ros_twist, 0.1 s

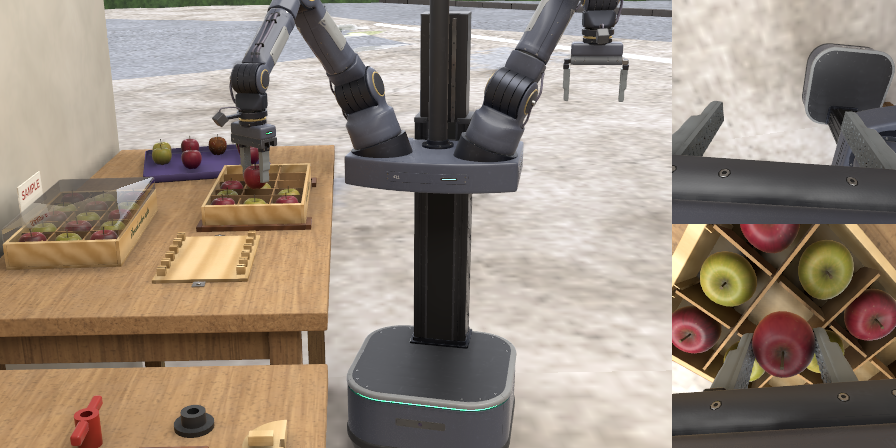R 496 -346 93, -1 0 -100, -50 -87 0, 52. L 253 401 251, 0 0 -100, 0 -100 0, 110. Base. Camera 2260 337 578, -92 -26 -31, -26 96 -3

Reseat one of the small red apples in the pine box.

right_twist: {linear: {x: 0.004, y: -0.004, z: -0.072}, angular: {x: 0.00, y: 0.00, z: 0.00}}
right_gripper: {position: 0.047}
left_twist: {linear: {x: 0.000, y: 0.000, z: 0.000}, angular: {x: 0.00, y: 0.00, z: 0.00}}
left_gripper: {position: 0.110}
cmd_vel: {linear: {x: 0.000, y: 0.000}, angular: {z: 0.00}}
